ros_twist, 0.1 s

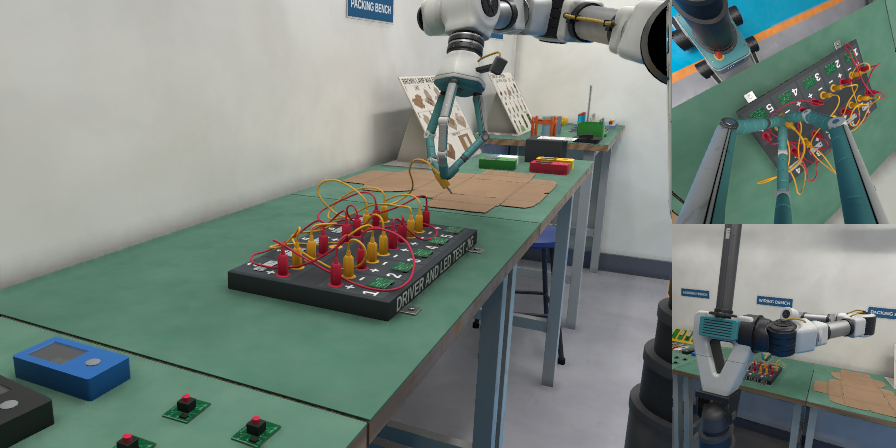R 394 -46 928, 0 39 -92, 87 45 19, 2, tips 0 -4 197, 9 2 198, -9 3 198. Base. Camera 107 947 1102, 42 -87 -25, -90 -44 1

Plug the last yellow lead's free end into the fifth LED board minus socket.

twist: {linear: {x: 0.077, y: 0.160, z: -0.003}, angular: {x: 0.12, y: -0.62, z: 0.25}}
gripper: {position: 0.000}
thumb: {thumb_x: 0.000, thumb_y: 0.000, thumb_z: 0.000}
index: {index_x: 0.000, index_y: 0.000, index_z: 0.000}
middle: {middle_x: 0.000, middle_y: 0.000, middle_z: 0.000}
cmd_vel: {linear: {x: 0.000, y: 0.000}, angular: {z: 0.00}}
